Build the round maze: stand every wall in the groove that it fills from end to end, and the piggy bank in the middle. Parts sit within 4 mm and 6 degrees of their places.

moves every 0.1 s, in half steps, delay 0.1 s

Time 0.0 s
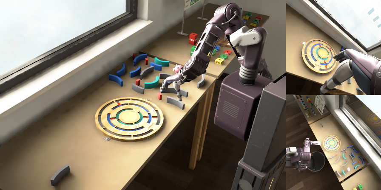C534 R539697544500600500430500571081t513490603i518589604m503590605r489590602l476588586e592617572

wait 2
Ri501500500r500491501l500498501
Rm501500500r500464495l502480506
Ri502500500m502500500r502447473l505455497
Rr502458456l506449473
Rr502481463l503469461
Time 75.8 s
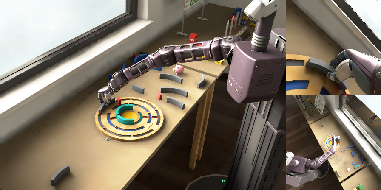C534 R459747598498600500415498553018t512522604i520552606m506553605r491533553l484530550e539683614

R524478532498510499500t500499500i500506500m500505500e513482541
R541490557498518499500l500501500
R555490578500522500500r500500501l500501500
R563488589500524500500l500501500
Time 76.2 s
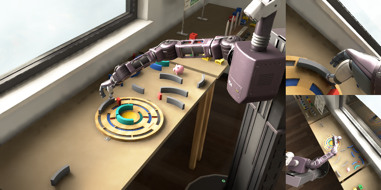C534 R465743607498600500421499561029t512519604i520560606m506560605r491533555l482531550e544680625

R565488590500526500500l500501500
R567490591501528498500l500501500
R564490592501526498500
R564492592501526498500
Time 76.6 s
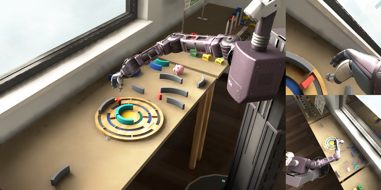C534 R478741626498600500433499575028t512519604i520560606m506560605r491533555l482532550e555677640

R564494592500526500500
R565494590500526500500
R563494589500526500500
R564496592501526498500
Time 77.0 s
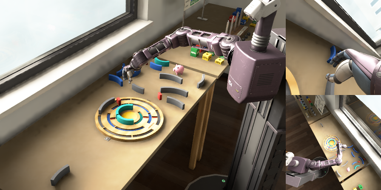C534 R491740645498600500448499586028t512519604i520560606m506560605r491533555l482532550e566673650

R564498592501526498500
R563498589498526499500
R563500589500526500500
R564500592501528498500
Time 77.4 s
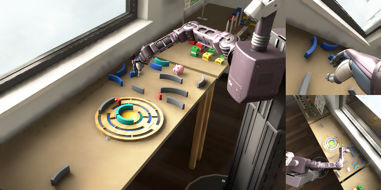C534 R505740665498600500466500594028t512519604i520560606m506560605r491533555l482532550e577668656

R563502591501526498500
R564504592500526500500
R564504592500526500500
R564504592500528500500
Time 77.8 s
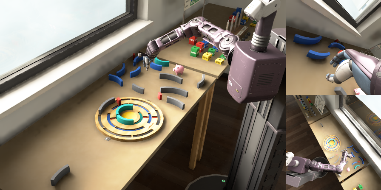C534 R518741684499600500484500599028t512519604i520560606m506560605r491533555l482532550e584664659

R564506592501526498500
R564508592501526498500
R561508588500526500500
R562508587500526500500
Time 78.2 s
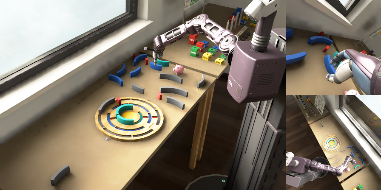C534 R532742704500600500503500600028t512519604i520560606m506560605r491533555l482532550e587663660

R559510583500524500500
R545518563500518500500
R527522537503512499500
R513516517503506499500
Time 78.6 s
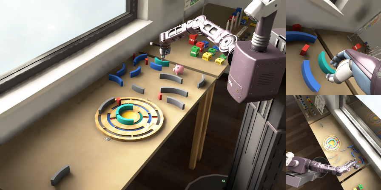C534 R542746719499600499518501598028t512519604i520560606m506560605r491533555l482532550e584667659

R506508507
hold
hold
hold
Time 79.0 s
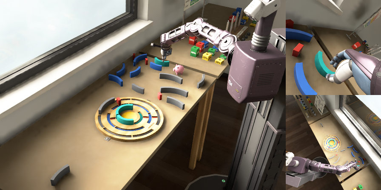C534 R543748721499600500520500598028t512519604i520560606m506560605r491533555l482532550e583668659

hold
hold
R498498493
hold
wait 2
